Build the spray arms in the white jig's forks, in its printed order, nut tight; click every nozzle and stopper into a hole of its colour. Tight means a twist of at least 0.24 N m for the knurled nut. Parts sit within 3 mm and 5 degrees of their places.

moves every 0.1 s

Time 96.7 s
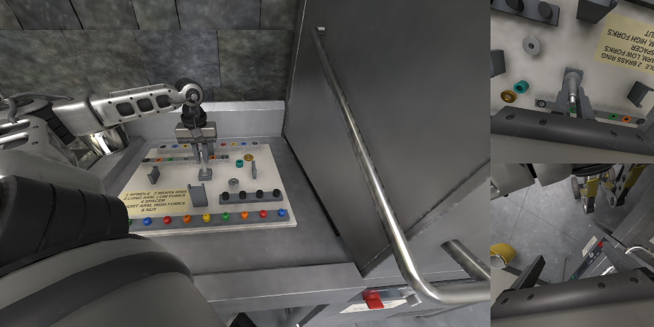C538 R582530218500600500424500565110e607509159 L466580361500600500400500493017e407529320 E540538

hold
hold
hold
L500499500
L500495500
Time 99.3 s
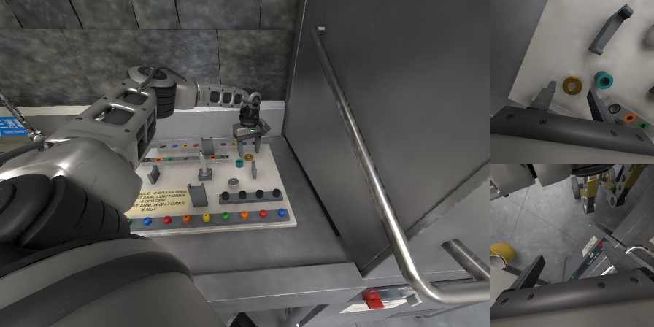C538 R582530218500600500424500565110e606509159 L505592389500600500409500459060e453520342 E540538

hold
hold
L500504500
L500509500
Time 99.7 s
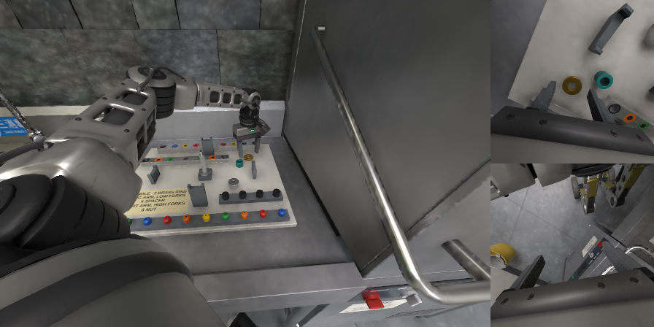C538 R582530218500600500424500565110e606509159 L505593389500600500409500459060e453521342 E540538

L500511500
L500509500
L500506500
hold
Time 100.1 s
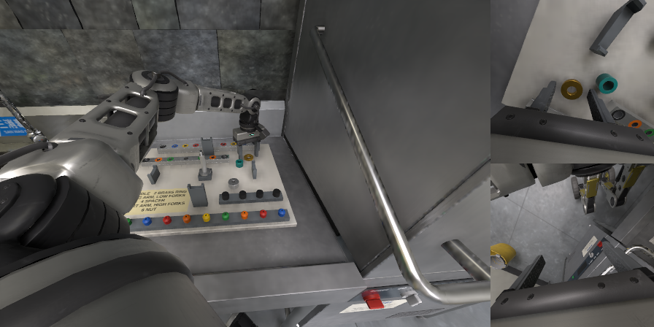C538 R582529218500600500424500565110e606509159 L505597389500600500409500459060e454522342 E540538

hold
L500499500500500500460
L500499500500500500460
L500500500500500500460
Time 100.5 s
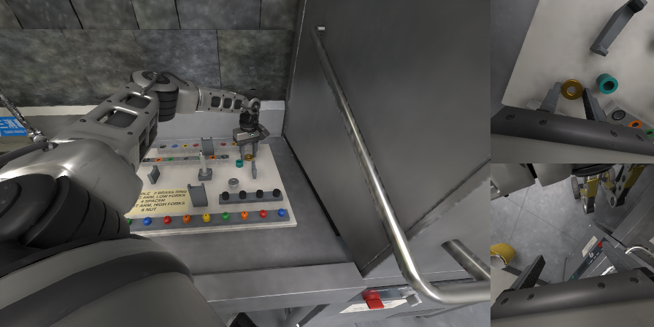C538 R582529218500600500424500565110e606509159 L505597389500600500409500459036e454522342 E540538

L500500500500500500490
L500499500500500500490
L500495500500500500490
L499488499500499500500
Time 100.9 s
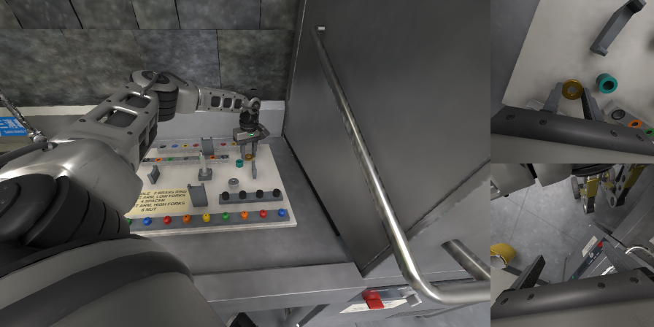C538 R582529218500600500424500565110e606509159 L505596389500600500409500459036e454522342 E540538

L493478495500496500500
L485471489500493500500
L476470483500488500500e468484492
L469473478500484500500e460487488
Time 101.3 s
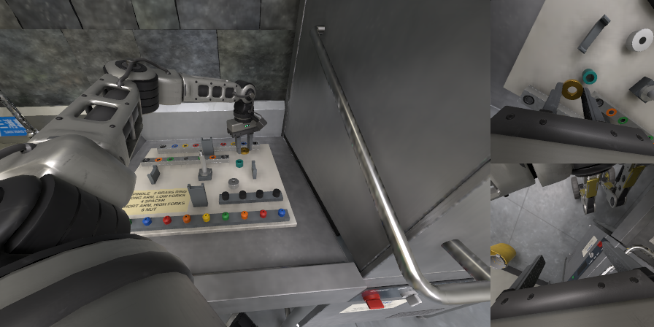C538 R582529218500600500424500565110e606509159 L499585385500600501414500449036e444516340 E540538

L467474476499483500500
L466475475499483500500
L466475475499482500500e460511483
L466475476499482501500e464512482
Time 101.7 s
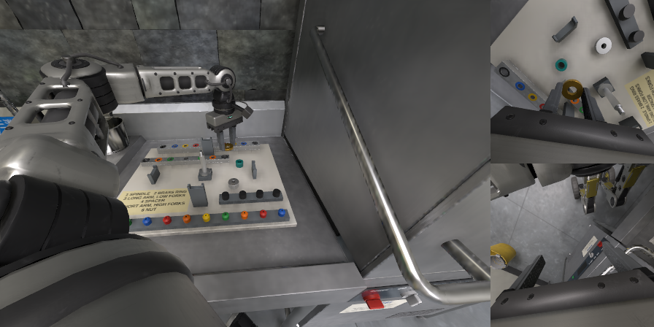C538 R582530218500600500424500565110e606509159 L484573374501600500430501429036e425517332 E540538

L465475476499482501500
L467476476500483500500
L470485479500485500500
L475496483499488501500
